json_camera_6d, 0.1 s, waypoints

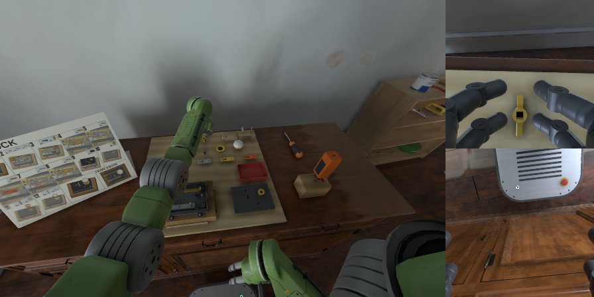R 102 430 581, 0 68 73, -100 2 -2, 126, tips 18 -74 147, 18 74 147, -18 74 147, -18 -74 147. L -102 -89 880, -6 24 97, 99 -9 9, 24, tips 18 20 147, 18 -20 146, -18 -20 147, -18 21 147. Base. Camera 1603, 0 -68 -73
{"right": {"position": [0.102, 0.430, 0.581], "rotation": [0.034, 0.730, -0.683, -0.999, 0.023, -0.025], "gripper": 0.126, "thumb": [0.018, -0.074, 0.147], "index": [0.018, 0.074, 0.147], "middle": [-0.018, 0.074, 0.147], "ring": [-0.018, -0.074, 0.147]}, "left": {"position": [-0.102, -0.089, 0.880], "rotation": [-0.104, -0.967, 0.233, 0.992, -0.085, 0.088], "gripper": 0.024, "thumb": [0.018, 0.020, 0.147], "index": [0.018, -0.020, 0.146], "middle": [-0.018, -0.020, 0.147], "ring": [-0.018, 0.021, 0.147]}, "base": [0.000, 0.000, 0.000]}

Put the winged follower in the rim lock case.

{"right": {"position": [0.101, 0.430, 0.580], "rotation": [0.039, 0.730, -0.682, -0.999, 0.032, -0.023], "gripper": 0.126, "thumb": [0.018, -0.074, 0.147], "index": [0.018, 0.074, 0.147], "middle": [-0.018, 0.074, 0.147], "ring": [-0.018, -0.074, 0.147]}, "left": {"position": [-0.101, -0.091, 0.882], "rotation": [-0.103, -0.970, 0.222, 0.993, -0.087, 0.083], "gripper": 0.025, "thumb": [0.018, 0.020, 0.147], "index": [0.018, -0.021, 0.146], "middle": [-0.018, -0.020, 0.146], "ring": [-0.018, 0.020, 0.147]}, "base": [0.000, 0.000, 0.000]}
